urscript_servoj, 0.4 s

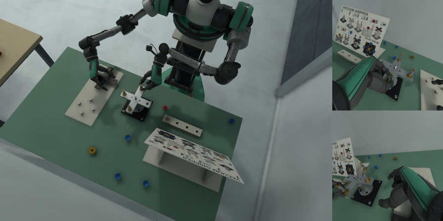R joints 35 42 2 86 83 -74 17, 580 -298 126, -1 77 -64, 100 1 0, 46, tips 15 5 124, 15 89 125, 6 44 74, -10 40 66, -21 39 59. L joints 87 10 -87 103 22 -94 149, 533 -126 141, 51 -53 -67, -72 -69 0, 10, tips 15 -28 124, 16 -61 126, 7 -45 66, -10 -41 58, -22 -40 53. Torso joints 233. Base. Camera 951 120 1004, -37 -8 -92, -39 92 8
servoj([0.6095, 0.7244, 0.0368, 1.5032, 1.4540, -1.2996, 0.2915]) # right
rq_move(132) # right
set_thumb([0.015, 0.005, 0.124]) # right
set_index([0.015, 0.089, 0.125]) # right
set_middle([0.006, 0.044, 0.074]) # right
set_ring([-0.010, 0.040, 0.066]) # right
set_little([-0.021, 0.039, 0.059]) # right
servoj([1.5104, 0.1710, -1.5118, 1.8013, 0.3771, -1.6374, 2.5994]) # left
rq_move(229) # left
set_thumb([0.015, -0.028, 0.124]) # left
set_index([0.016, -0.061, 0.126]) # left
set_middle([0.007, -0.045, 0.066]) # left
set_ring([-0.010, -0.041, 0.058]) # left
set_little([-0.022, -0.040, 0.053]) # left
set_torso([0.233])
set_base([0.000, 0.000, 0.0000])

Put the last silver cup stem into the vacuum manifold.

set_ring([-0.010, 0.041, 0.066]) # right
set_little([-0.021, 0.040, 0.059]) # right
servoj([1.5145, 0.1758, -1.5051, 1.8116, 0.3823, -1.6449, 2.5960]) # left
rq_move(217) # left
set_thumb([0.015, -0.026, 0.124]) # left
set_index([0.015, -0.068, 0.126]) # left
set_middle([0.007, -0.044, 0.071]) # left
set_ring([-0.010, -0.041, 0.063]) # left
set_little([-0.022, -0.040, 0.057]) # left
set_base([0.000, 0.000, 0.0001])
